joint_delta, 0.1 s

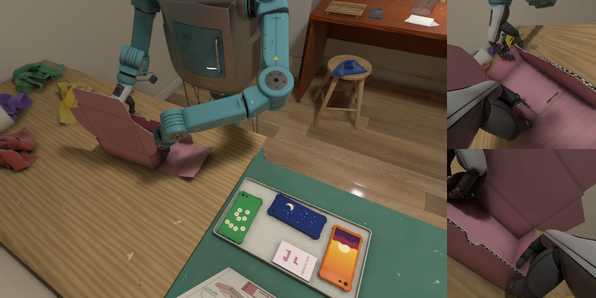R joints 26 16 -36 126 -6 -103 38, 456 -142 51, 4 -9 -100, 100 -8 5, 20, tips 15 22 123, 17 61 121, 6 52 71. L joints 71 29 -76 79 92 -56 -46, 520 64 18, 1 -1 -100, -8 100 -1, 0, tips 17 -42 122, 26 -53 124, 5 -56 123. Torso joints 270. Base. Camera 879 545 664, -56 -36 -75, -48 87 -6

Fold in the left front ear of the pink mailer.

R506491504489513485496533t500476501i498533504m500494502 L498495498492502497494500t502479490i494516492m500503499 B500500500
